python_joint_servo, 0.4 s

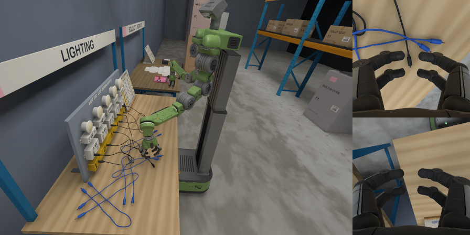R joints 57 -33 71 66 133 130 -3, 271 -484 919, 0 0 -100, 18 98 0, 22, tips 18 -19 131, 18 19 131, -18 19 131, -18 -20 131. L joints 43 -4 61 30 35 -112 21, 386 492 849, -10 -5 -99, -88 -46 11, 22, tips 18 19 131, 18 -19 131, -18 -19 131, -18 19 131. Torso joints 801. Base. Camera 312 1257 1636, -7 -84 -54, -99 1 10
right.servo_j([0.989, -0.577, 1.231, 1.151, 2.326, 2.269, -0.058])
right.gripper.move(0.022)
right.move_thumb(0.018, -0.019, 0.131)
right.move_index(0.018, 0.019, 0.131)
right.move_middle(-0.018, 0.019, 0.131)
right.move_ring(-0.018, -0.020, 0.131)
left.servo_j([0.749, -0.072, 1.057, 0.515, 0.610, -1.960, 0.373])
left.gripper.move(0.022)
left.move_thumb(0.018, 0.019, 0.131)
left.move_index(0.018, -0.019, 0.131)
left.move_middle(-0.018, -0.019, 0.131)
left.move_ring(-0.018, 0.019, 0.131)
torso.move(0.801)
base.move(0.000, 0.000, 0.000)

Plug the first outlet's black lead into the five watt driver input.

right.move_thumb(0.018, -0.020, 0.131)
right.move_middle(-0.018, 0.020, 0.131)
right.move_ring(-0.018, -0.019, 0.131)
left.servo_j([0.777, 0.010, 0.940, 0.461, 0.567, -1.844, 0.441])
